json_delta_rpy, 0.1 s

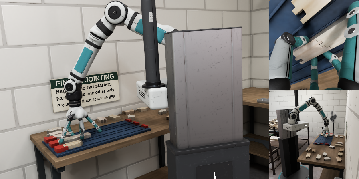R 278 506 34, 1 -2 -100, 92 40 0, 50, tips 0 -34 147, 101 -33 139, 19 26 147, -19 27 147, -100 -32 140. Base. Camera -995 413 439, 98 -16 -15, -17 -98 -7

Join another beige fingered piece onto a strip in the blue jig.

{"arm": {"position": {"x": 0.0, "y": 0.0, "z": 5.7}, "grip": 0.33, "thumb": {"thumb_x": 0.0, "thumb_y": -1.4, "thumb_z": 0.0}, "index": {"index_x": -0.9, "index_y": -0.2, "index_z": -0.4}, "middle": {"middle_x": 1.3, "middle_y": 1.6, "middle_z": 0.2}}}
